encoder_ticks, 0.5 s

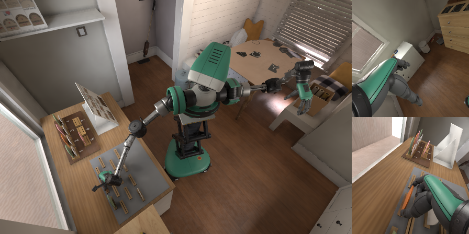R joints 39 66 -37 45 36 -92 142, 317 -772 98, 12 -32 -94, -94 -34 -1, 49, tips 15 2 125, 15 89 125, 6 44 71, -10 40 63, -21 39 56. L joints 123 76 -59 100 93 -115 23, 343 393 591, 0 0 -100, -100 0 0, 96, tips 15 12 123, 21 -106 124, 4 -106 125, -13 -107 122, -28 -104 102. Torso joints 341. Base. Camera 748 -475 1268, -57 22 -79, 29 96 6
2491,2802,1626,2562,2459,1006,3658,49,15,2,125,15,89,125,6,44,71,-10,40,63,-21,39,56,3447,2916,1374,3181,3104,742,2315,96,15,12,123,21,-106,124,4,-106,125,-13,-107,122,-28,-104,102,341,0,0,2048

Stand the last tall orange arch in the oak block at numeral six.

2476,2836,1640,2609,2476,979,3659,35,15,8,125,15,83,126,6,44,67,-10,41,60,-21,40,54,3448,2917,1375,3181,3105,742,2315,96,15,12,123,21,-106,124,4,-106,125,-13,-107,122,-28,-104,102,341,0,0,2048
